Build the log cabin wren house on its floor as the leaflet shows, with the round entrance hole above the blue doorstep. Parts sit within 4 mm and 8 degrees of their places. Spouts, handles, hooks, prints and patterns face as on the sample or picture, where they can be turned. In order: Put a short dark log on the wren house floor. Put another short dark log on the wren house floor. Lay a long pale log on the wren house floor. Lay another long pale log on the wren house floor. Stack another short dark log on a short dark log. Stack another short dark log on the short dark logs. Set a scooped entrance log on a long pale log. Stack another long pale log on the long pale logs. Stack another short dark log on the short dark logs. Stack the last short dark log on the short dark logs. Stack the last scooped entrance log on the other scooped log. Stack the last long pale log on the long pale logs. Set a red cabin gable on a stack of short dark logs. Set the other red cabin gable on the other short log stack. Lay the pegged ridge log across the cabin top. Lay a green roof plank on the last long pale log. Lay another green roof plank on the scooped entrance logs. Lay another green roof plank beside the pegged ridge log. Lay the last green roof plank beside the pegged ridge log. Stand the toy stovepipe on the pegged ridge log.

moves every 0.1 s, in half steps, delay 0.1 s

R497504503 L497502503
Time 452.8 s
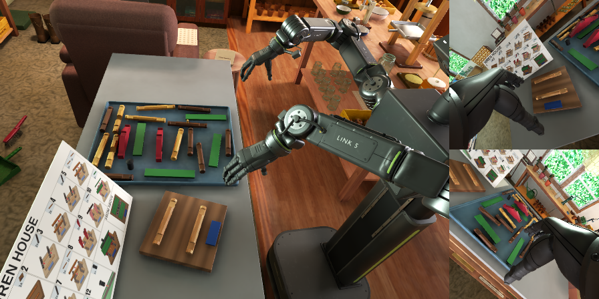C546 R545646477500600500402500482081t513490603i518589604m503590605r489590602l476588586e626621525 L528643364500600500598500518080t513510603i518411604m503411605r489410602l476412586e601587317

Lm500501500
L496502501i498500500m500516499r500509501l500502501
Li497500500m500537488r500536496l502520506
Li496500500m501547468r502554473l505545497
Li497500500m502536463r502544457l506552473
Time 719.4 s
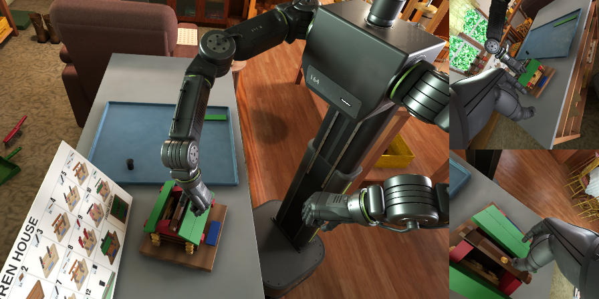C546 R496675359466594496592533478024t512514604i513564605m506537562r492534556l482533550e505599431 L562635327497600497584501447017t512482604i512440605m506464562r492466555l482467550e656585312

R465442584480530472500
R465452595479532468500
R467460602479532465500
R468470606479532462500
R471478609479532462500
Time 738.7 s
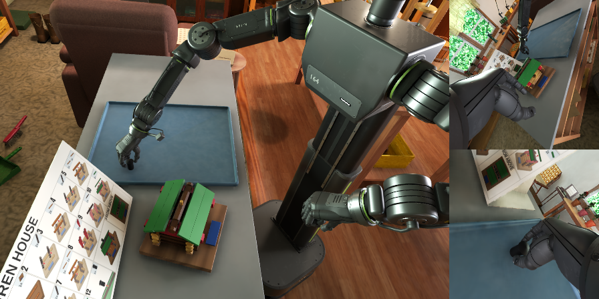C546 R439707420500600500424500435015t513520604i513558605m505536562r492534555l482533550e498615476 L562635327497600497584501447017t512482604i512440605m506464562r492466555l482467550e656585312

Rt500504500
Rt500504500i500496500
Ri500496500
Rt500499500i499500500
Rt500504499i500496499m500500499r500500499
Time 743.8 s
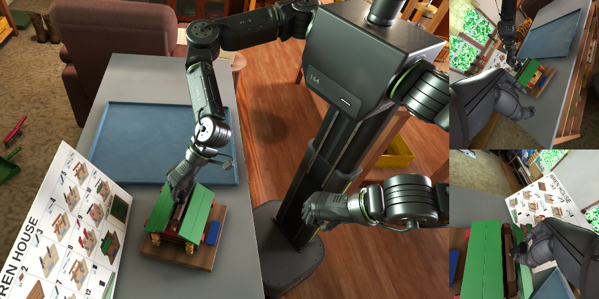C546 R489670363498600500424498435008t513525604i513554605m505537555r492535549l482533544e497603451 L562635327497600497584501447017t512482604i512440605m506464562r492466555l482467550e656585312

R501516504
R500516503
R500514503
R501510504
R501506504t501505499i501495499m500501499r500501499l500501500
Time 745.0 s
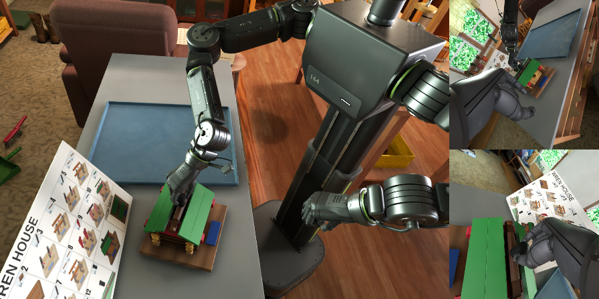C546 R489673363498600500424498435011t513523604i513557605m505536555r492534549l482533544e497605451 L562635327497600497584501447017t512482604i512440605m506464562r492466555l482467550e656585312

Rm500500505r500500503l501500503
Rm500500505r500500503l501499502
Rr500500504l501500501
Rt500499500m500500502r500499502l500500501
Rr500500502l500500501
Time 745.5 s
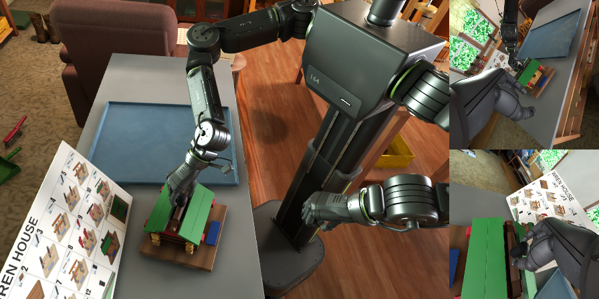C546 R489673363498600500424498435021t512516604i513563605m505536561r492534553l482532547e497605451 L562635327497600497584501447017t512482604i512440605m506464562r492466555l482467550e656585312

Rl500500501
Rl500500501
Rl500500501
Rl500500501
hold
Rl500501501
Rt500497500i499503500
R501492504t500493500i499508500
R501480504t500493500
R501462504i500505500
R504446507e493468501
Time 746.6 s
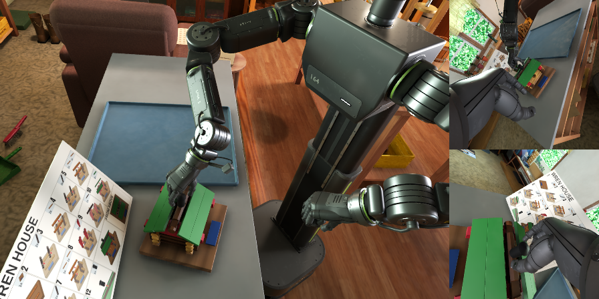C546 R489672363498600499424498435031t512509604i512570605m505536562r492534555l482533550e497604451 L562635327497600497584501447017t512482604i512440605m506464562r492466555l482467550e656585312

R511428517e490460507
R521416530e486450523
R536418552e486456534
R549430570e486460545
R559450583e488472555
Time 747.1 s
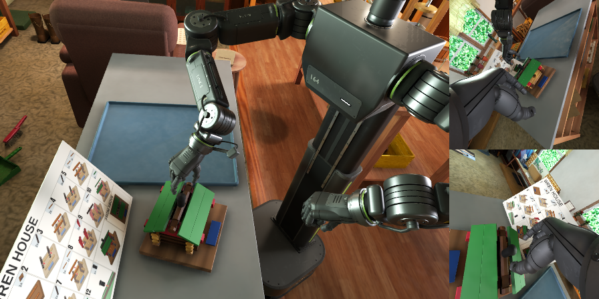C546 R492658367497600499424497435033t512508604i512571605m505536562r492534555l482533550e494596458 L562635327497600497584501447017t512482604i512440605m506464562r492466555l482467550e656585312

R563470587e490470550
R559488580e493468538
R550498569e496466524
R539504552e497468511
R527506538e499472501
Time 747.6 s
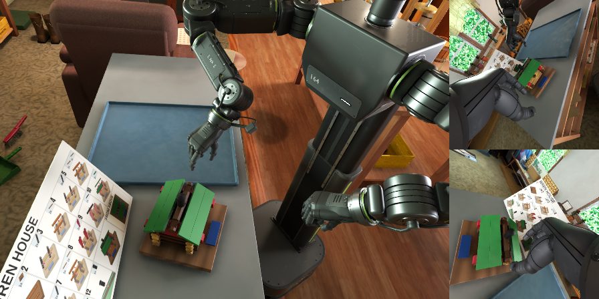C546 R502653380497600499424497435033t512508604i512571605m505536562r492534555l482533550e493591466 L562635327497600497584501447017t512482604i512440605m506464562r492466555l482467550e656585312

R517506525
hold
hold
hold
hold
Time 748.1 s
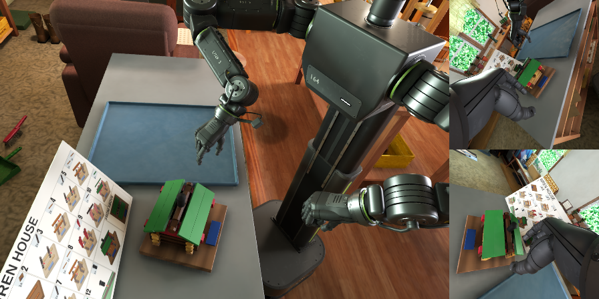C546 R505653385498600499424498435033t512508604i512571605m505536562r492534555l482533550e492587467 L562635327497600497584501447017t512482604i512440605m506464562r492466555l482467550e656585312

hold
hold
hold
hold
hold
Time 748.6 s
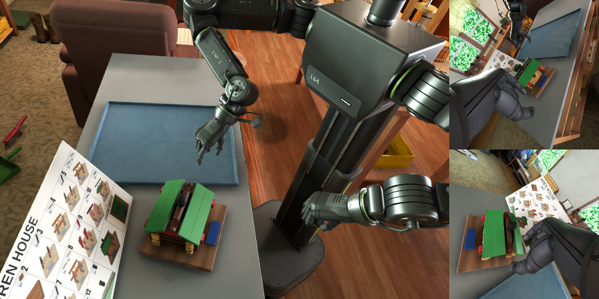C546 R506653385498600499424498435033t512508604i512571605m505536562r492534555l482533550e492587467 L562635327497600497584501447017t512482604i512440605m506464562r492466555l482467550e656585312

hold
hold
hold
hold
hold
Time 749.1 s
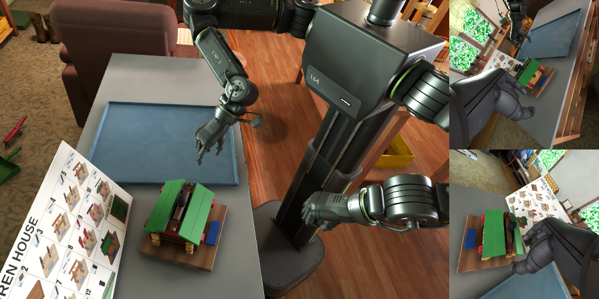C546 R506653385498600500424498435033t512508604i512571605m505536562r492534555l482533550e492587467 L562635327497600497584501447017t512482604i512440605m506464562r492466555l482467550e656585312

done
